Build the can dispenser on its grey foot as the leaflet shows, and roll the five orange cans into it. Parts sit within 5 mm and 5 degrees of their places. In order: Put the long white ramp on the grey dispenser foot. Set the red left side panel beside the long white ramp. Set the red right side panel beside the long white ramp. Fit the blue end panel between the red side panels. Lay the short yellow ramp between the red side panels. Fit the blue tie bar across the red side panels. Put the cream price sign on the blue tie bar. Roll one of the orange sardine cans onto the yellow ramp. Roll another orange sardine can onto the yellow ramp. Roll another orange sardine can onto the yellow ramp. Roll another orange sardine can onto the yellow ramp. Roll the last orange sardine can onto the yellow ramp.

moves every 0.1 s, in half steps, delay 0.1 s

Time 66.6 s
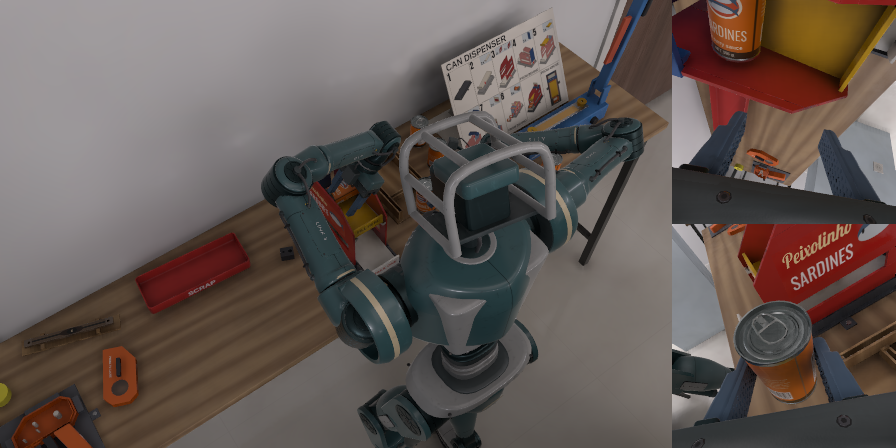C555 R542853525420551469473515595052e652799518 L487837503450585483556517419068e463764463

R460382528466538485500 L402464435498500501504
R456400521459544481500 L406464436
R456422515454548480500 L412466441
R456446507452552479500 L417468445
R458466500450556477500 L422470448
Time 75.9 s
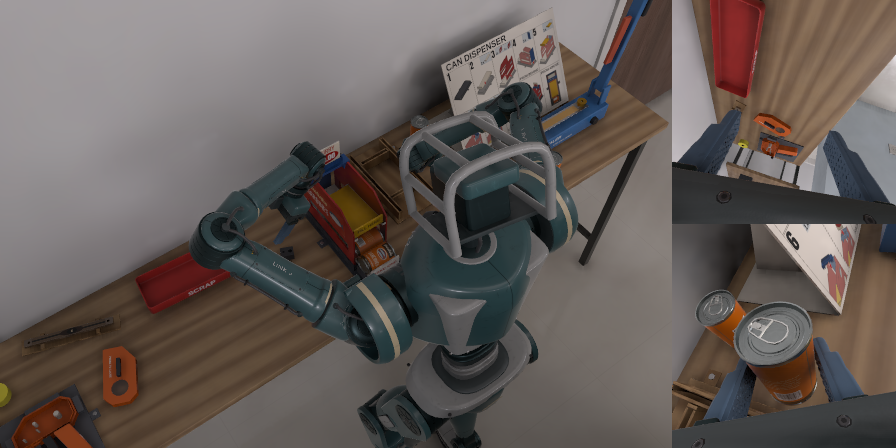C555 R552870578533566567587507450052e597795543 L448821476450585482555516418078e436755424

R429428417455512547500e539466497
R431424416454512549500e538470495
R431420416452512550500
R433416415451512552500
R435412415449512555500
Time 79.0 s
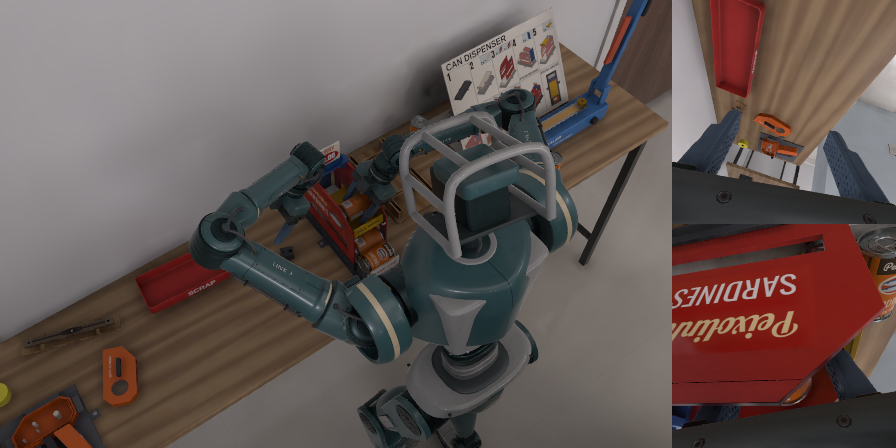C555 R497857515451586485556517419064e596799542 L448822476450585482555516418078e436755424

R503478497
R505456494
R507432496502500499500
R512422505505500494500
R528426538518496482500
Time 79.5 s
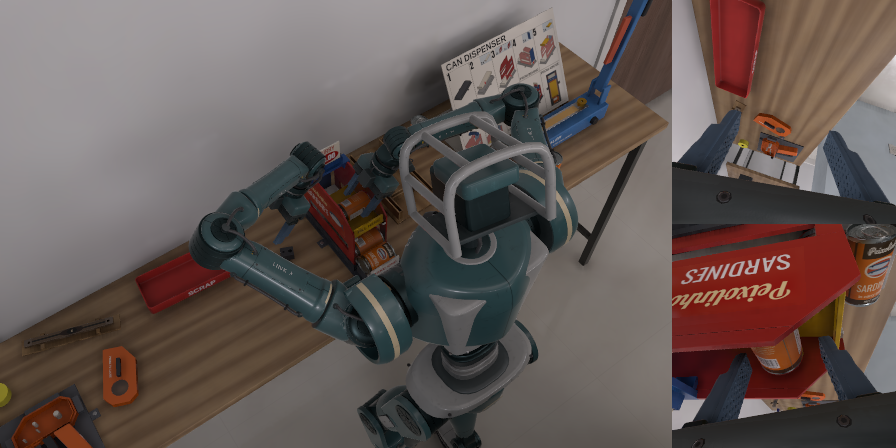C555 R498846514451586485556518419064e597795543 L448822476450585482555516418078e436756424

R543442575530492468503e493432498
R555464607543488454500e484432496
R562486624549486446508e471442494
R561518628554486442500e458460494
R556546627556486442504
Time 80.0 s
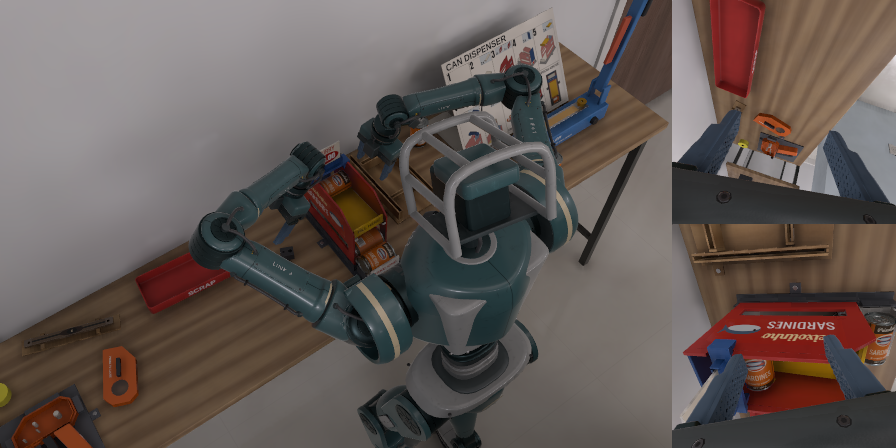C555 R511836537484598513569521431072e594780542 L448822476450585482555516418078e436755424

R553562624554486444500
R555564621553488447503
R557564617550488450500
R558564612545488453500
R559566608540490459500e470534498
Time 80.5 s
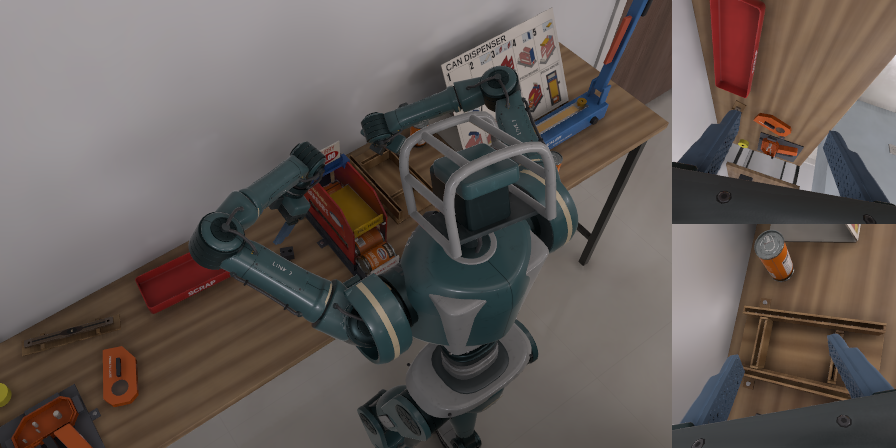C555 R525851568523580555584512447079e583780541 L448822476450585482555516418078e436755424

R559564601535490465500
R556560590531492470500e492556502
R547552576524492476500
R537542556518494482500
R523528537511494488500
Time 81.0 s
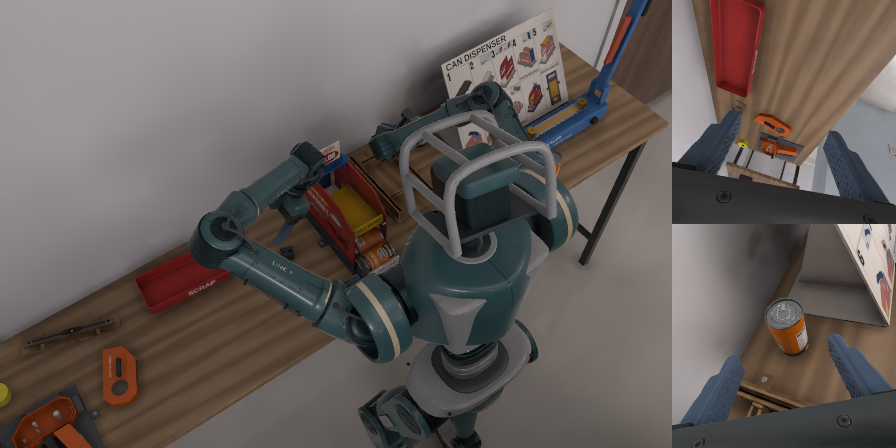C555 R538865591538554575589502454079e579791541 L448821476450585482555516418078e436755424

R512514519507498494500
hold
hold
hold
R505514511
R514530525
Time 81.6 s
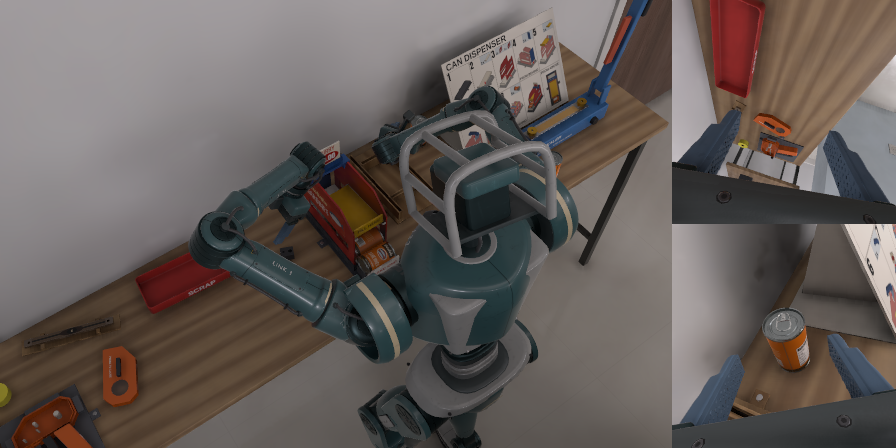C555 R541867595539549578590500455079e578795541 L448822476450585482555516418078e436755424

R520546538
R523552543
R521552544
R520546540500498500489
R515536531
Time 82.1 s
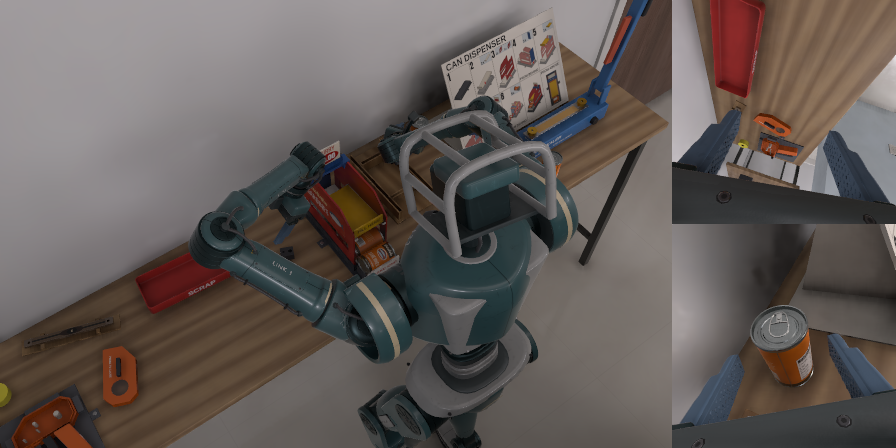C555 R545878604539549578589500455079e577803540 L448822476450585482555516418078e436755424

R513526521500500500460
R505514511500500500460
R501506504500500500460
hold
R500500500500500500460
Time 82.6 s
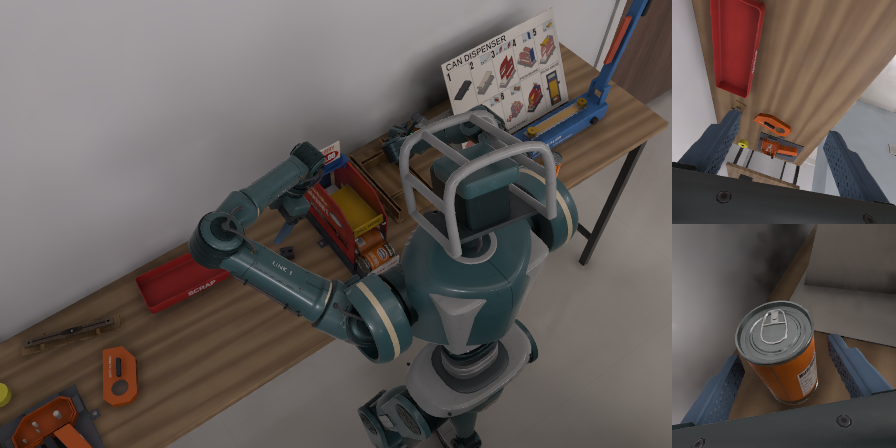C555 R548884609539549578590500456074e576808538 L448822476450585482555516418078e436755424

R500500500500500500460
R500498500500500500460
R500498500500500500490
R500498500500500500490
R501498502500500500490
hold
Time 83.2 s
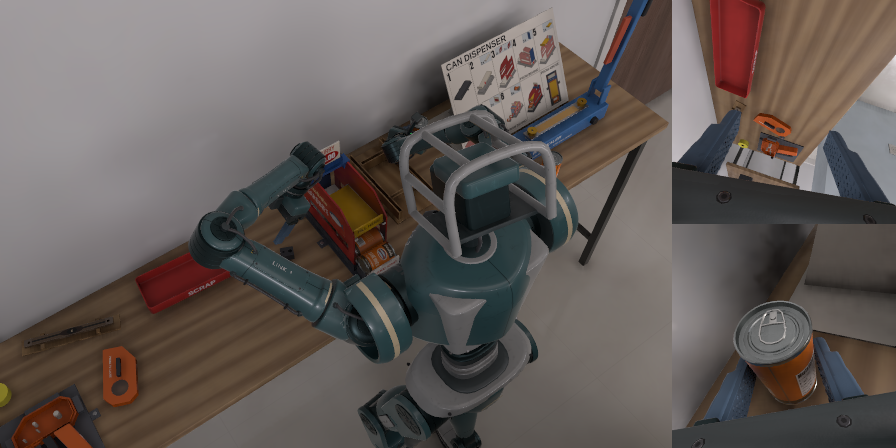C555 R548884609539549578590499456052e576808538 L448822476450585482555516418078e436755424

hold
R499478498
R497454490499500502500
R486436467491502511500
R474434439482506518500
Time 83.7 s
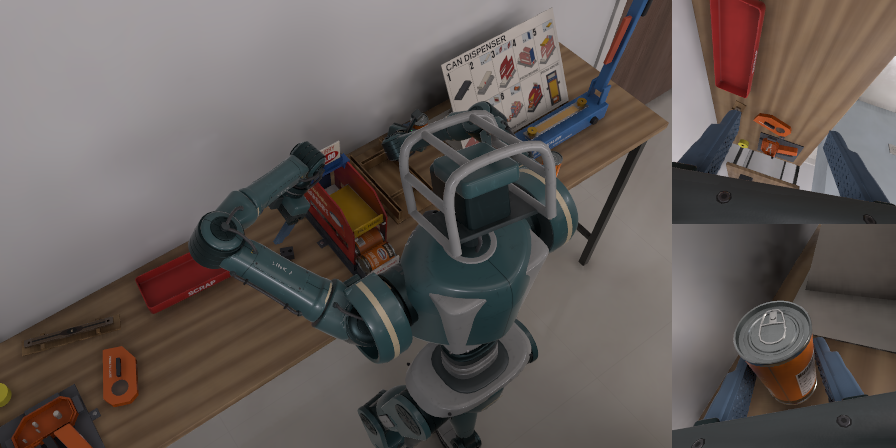C555 R548880608538550578590500456052e578804540 L448822476450585482555516418078e436755424

R460430414476508524500e534430511 Le502500499
R453430397473508529500e535434506 Le502500499
R451428391468508532500e537442504
R451426389465510535500
R449426390460510541500
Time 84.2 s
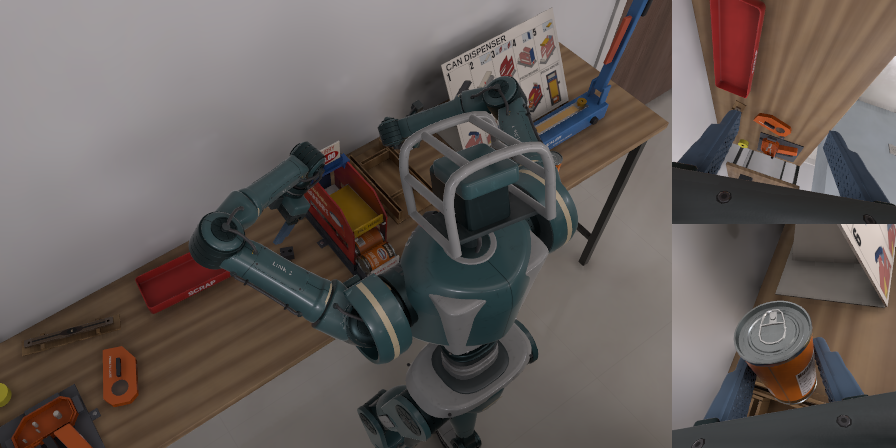C555 R538862587528572563586510450052e588788542 L448822476450585482555516418078e436755424

R445426391455512547500
R443422392448514551500
R442418390444514556500
R440416388442514559500e553494495
R439422385444514558500e546502495
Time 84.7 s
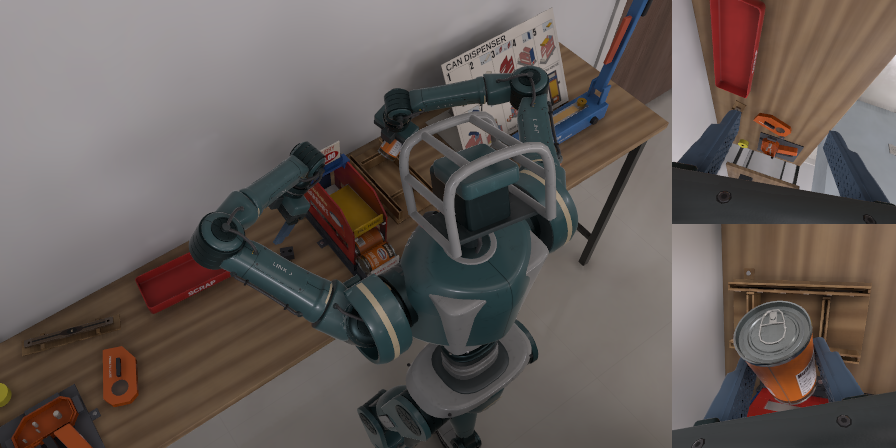C555 R524843559496597526573520435052e601782542 L448822476450585482555516418078e436755424

R435444379450512550500e530512497
R437470377458510542500e513522500
R441494384468508532500e497522503
R449510398476506524500
R463516423484504515500
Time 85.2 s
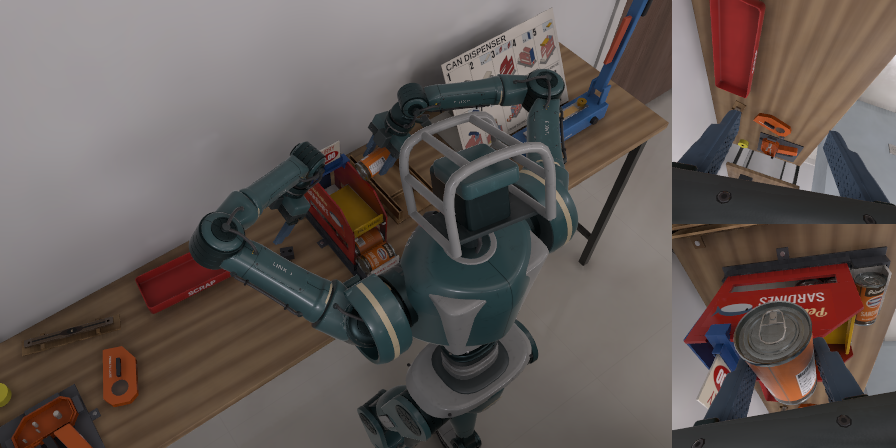C555 R509831529458590490558519421052e607784542 L448821476450585482555516418078e436755424

R474514447490502509500
R485508471
R495504489
R499500498498500501500
hold
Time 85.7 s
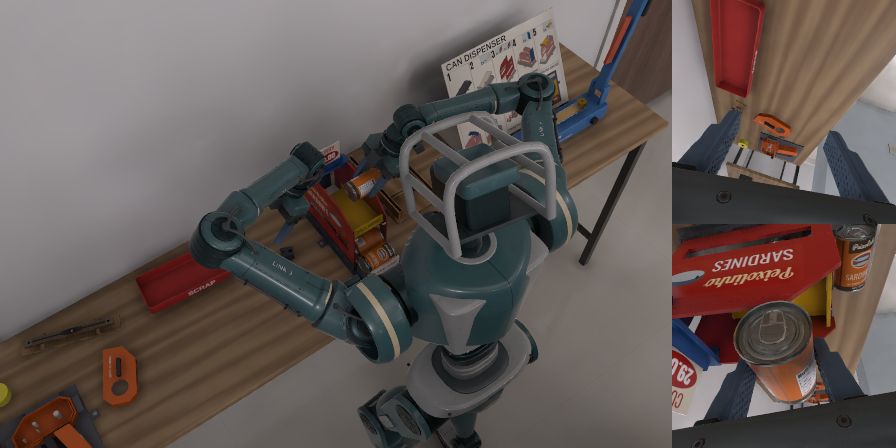C555 R503834517451586485555517419052e603787542 L448822476450585482555516418078e436755424

hold
R486504494
R473512487
R468528484
R476544488
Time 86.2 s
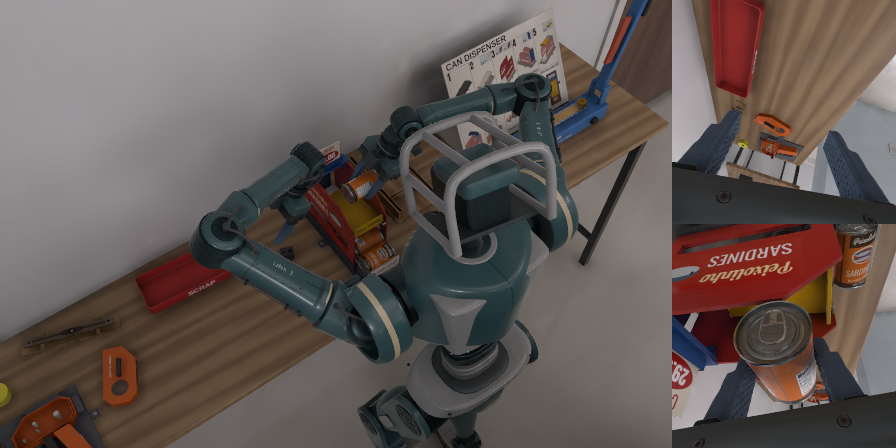C555 R501835516451586484556516418052e600788543 L448821476450585482555516418078e436755424

R486560496
R494568502
R499562504e496524499
R501550502
R501538502
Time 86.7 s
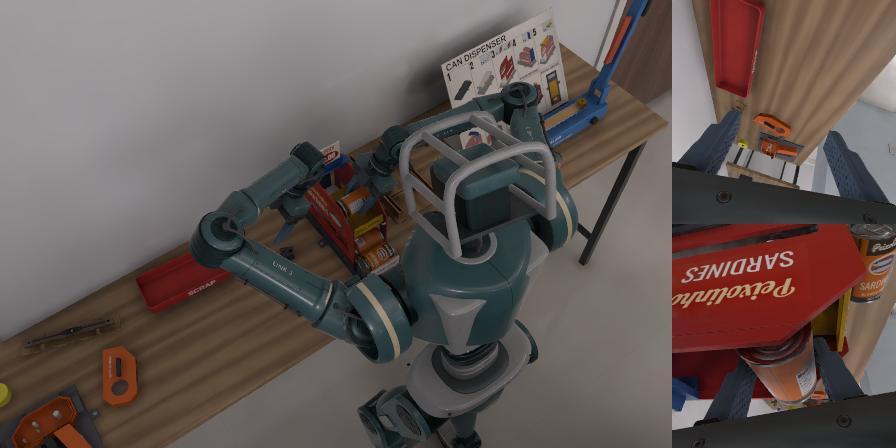C555 R497850515451586484556516418052e596794543 L448822476450585482555516418078e436755424

R500530500500500500512
R500516500
R502506499
hold
R502498499
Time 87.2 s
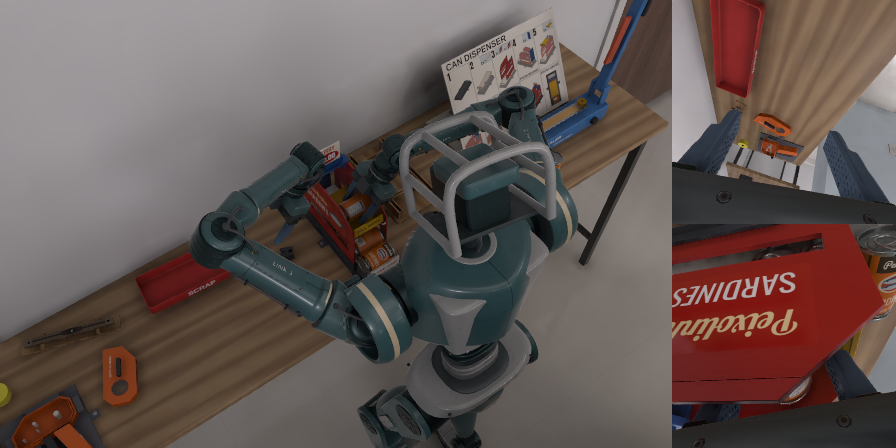C555 R497856515451586484556517419064e596797543 L448822476450585482555516418078e436755424

R503476497
R505452494
R510428497501502498500
R519418507505502494500
R540424542509504483500e520444498
